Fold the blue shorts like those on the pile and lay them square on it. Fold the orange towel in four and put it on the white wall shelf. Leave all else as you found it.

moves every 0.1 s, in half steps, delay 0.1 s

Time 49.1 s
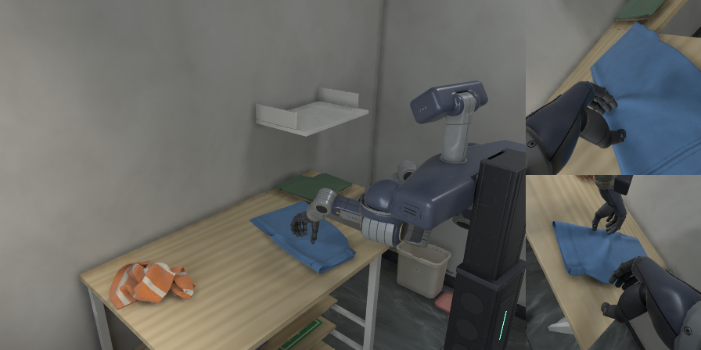C523 R595703617494600501404494526040t515520624i521574625m504574625r487575622l473577609e687697615 L540712607498600504542505409039t515480624i521427625m504426625r488424622l472423609e620679557

R463524462502512499500 L500490423500524500500t500501500i500499500e485514503
R464524464502512499500 L505494435502522499500e487512502
R465524465500510500500 L508498447502520499500m500499500e490512499
R466522467500510500500 L510506453500516500500
R469522468500508500500 L512510456499514498500
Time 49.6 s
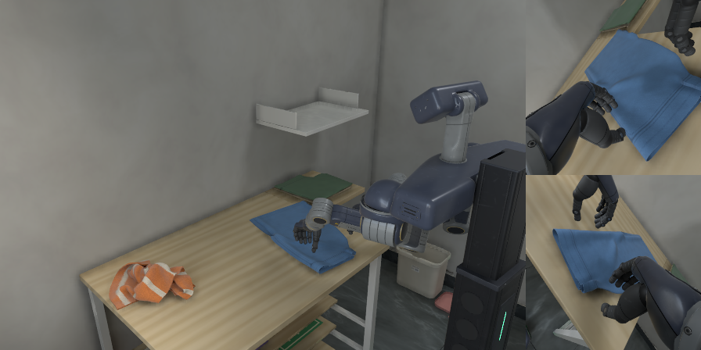C523 R585710608495600502407495537040t515519624i521574625m504574625r487575622l473577609e676702614 L542711590498600506523506403040t515481624i521426625m504426625r488425622l472423609e617683556

R470522469500508500500 L512514461499512498500
R472522473500508500500e472508497 L513516465500512500500
R475520476500506500500 L514518470500512500500
R476518478501506502500 L514520474499510498500
R480514480501506502500 L512520478499508498500
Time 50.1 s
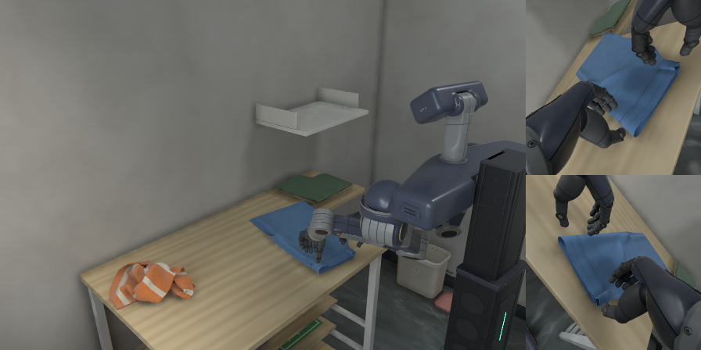C523 R578716601495600502410495543040t515519624i521574625m504574625r487575622l473577609e668704613 L545715582499600505513505401040t515481624i521426625m504426625r488425622l472423609e617688552

R485512484500504500500 L511516483500506500500
R492508488500502500500 L507508488500504500500
hold
L502500499
R500498500
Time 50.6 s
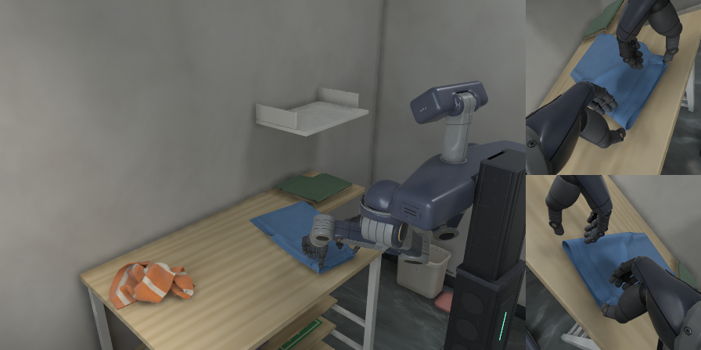C523 R576718599496600502411495545040t515519624i521574625m504574625r487575622l473577609e666705611 L547718579500600505509505401040t515481624i521426625m504426625r488425622l472423609e618689550

hold
hold
R502504499 L504504499
R501510502 L508510502
R502514503 L509514503
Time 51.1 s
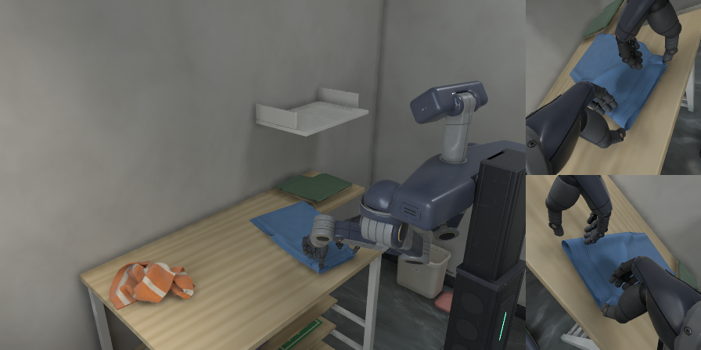C523 R576719599495600502411495545040t515519624i521574625m504574625r487575622l473577609e667705611 L548719580500600505509505401040t515481624i521426625m504426625r488425622l472423609e619689549

R504516502 L508516502
R503518501 L508518502
R500520500 L506518501
R500520500 L502518499e508496497
R502520499 L501520497
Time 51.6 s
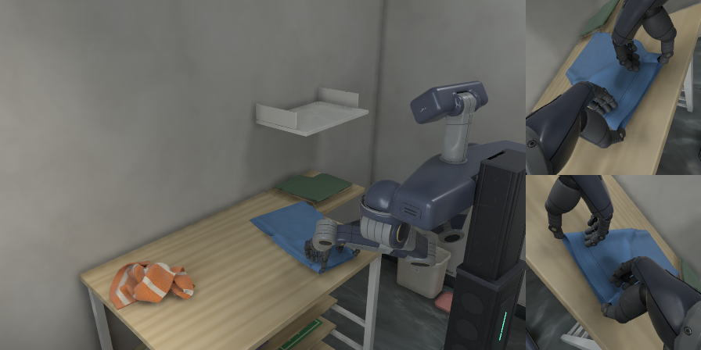C523 R576724600496600502411495545040t515519624i521574625m504574625r487575622l473577609e670706609 L549724581500600505509505401040t515481624i521426625m504426625r488425622l472423609e622689547

R501516497 L502518499
R501512497 L501514497
L501508497
hold
hold
